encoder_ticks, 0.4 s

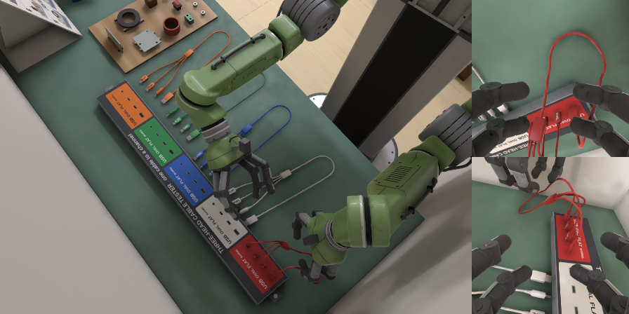R joints 14 -21 64 47 94 -101 18, 539 -83 104, 32 83 -45, 94 -22 26, 87, tips 18 -46 147, 18 57 146, -18 28 146, -18 -28 146. L joints -12 1 48 65 137 132 11, 550 73 96, 13 -12 -98, 70 71 0, 37, tips 18 27 131, 18 -26 130, -18 -27 130, -18 27 131. Torso joints 721. Base. Camera 782 -5 980, -32 -17 -93, -61 79 6
2206,1810,2781,2583,3117,901,2252,87,18,-46,147,18,57,146,-18,28,146,-18,-28,146,1910,2056,2595,2787,3606,3554,2170,37,18,27,131,18,-26,130,-18,-27,130,-18,27,131,721,0,0,2048

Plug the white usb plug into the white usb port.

2206,1810,2781,2583,3117,901,2252,87,18,-46,146,18,57,147,-18,28,146,-18,-28,146,1910,2054,2608,2784,3594,3571,2159,36,18,26,131,18,-26,130,-18,-26,130,-18,26,131,721,0,0,2048
